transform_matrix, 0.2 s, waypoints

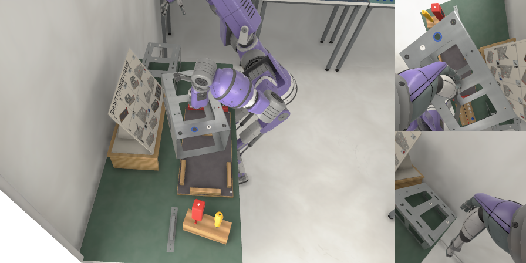R 376 -422 346, 0 0 -100, 100 0 0, 96, tips 15 -12 123, 21 106 124, 4 106 125, -13 107 122. L 430 321 436, 6 -85 -53, 8 -53 85, 0, tips 16 -61 115, 23 -68 125, 4 -69 125, -13 -72 122. Base. Camera 597 1101 1211, -15 -60 -78, -98 21 3
right matrix: 0.001 1.000 -0.001 0.376 1.000 -0.001 0.000 -0.422 0.000 -0.001 -1.000 0.346; gripper: 0.096; thumb: 0.015 -0.012 0.123; index: 0.021 0.106 0.124; middle: 0.004 0.106 0.125; ring: -0.013 0.107 0.122
left matrix: 0.995 0.079 0.060 0.430 0.093 -0.526 -0.846 0.321 -0.035 0.847 -0.530 0.436; gripper: 0.000; thumb: 0.016 -0.061 0.115; index: 0.023 -0.068 0.125; middle: 0.004 -0.069 0.125; ring: -0.013 -0.072 0.122
base: 0.000 0.000 0.000

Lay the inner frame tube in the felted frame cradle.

right matrix: 0.001 1.000 0.000 0.375 1.000 -0.001 0.000 -0.423 0.000 0.000 -1.000 0.346
left matrix: 0.996 0.077 0.051 0.422 0.085 -0.543 -0.836 0.321 -0.037 0.836 -0.547 0.412; thumb: 0.020 -0.081 0.099; index: 0.020 -0.041 0.114; middle: 0.005 -0.056 0.120; ring: -0.012 -0.063 0.120
